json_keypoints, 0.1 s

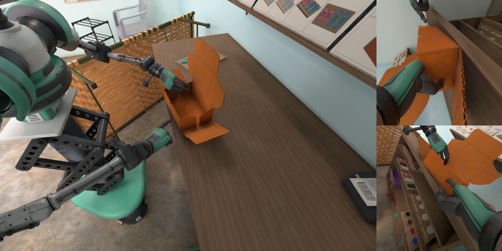R 434 -183 792, 24 27 -93, 61 71 37, 0, tips 39 83 86, 27 143 97, 5 40 64, -10 38 58, -21 38 54. L 576 86 846, 84 1 -55, -5 100 -5, 0, tips 15 -43 123, 22 -56 124, 6 -54 124, -14 -80 123, -27 -82 109. Base. Camera 476 -617 1369, 10 66 -75, 98 -20 -4
{"right": {"points": [405.1, -216.0, 904.0, 428.3, -190.2, 788.7, 440.4, -176.0, 796.0], "thumb": [38.7, 83.1, 85.6], "index": [27.1, 142.9, 97.3], "middle": [5.1, 40.3, 64.1], "ring": [-10.1, 37.8, 58.4], "little": [-21.2, 37.9, 54.4]}, "left": {"points": [475.5, 85.3, 911.8, 575.6, 96.3, 845.8, 576.5, 76.4, 846.9], "thumb": [15.1, -42.5, 122.9], "index": [21.5, -56.1, 124.3], "middle": [6.2, -54.3, 124.0], "ring": [-14.4, -79.8, 123.2], "little": [-27.0, -82.0, 109.1]}, "base": [0.0, 0.0, 0.000]}

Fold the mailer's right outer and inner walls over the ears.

{"right": {"points": [419.0, -260.2, 902.3, 439.5, -235.0, 786.3, 451.7, -220.1, 793.6], "thumb": [38.7, 83.0, 85.6], "index": [27.2, 143.0, 97.8], "middle": [5.1, 39.8, 64.3], "ring": [-10.1, 37.2, 59.1], "little": [-20.1, 37.3, 54.8]}, "left": {"points": [471.9, 85.3, 896.6, 573.6, 97.1, 833.1, 574.4, 77.1, 833.9], "thumb": [17.9, -60.1, 115.4], "index": [20.7, -47.0, 120.6], "middle": [5.0, -43.8, 118.8], "ring": [-14.4, -79.9, 123.2], "little": [-26.9, -82.1, 109.1]}, "base": [0.0, -0.1, 0.000]}
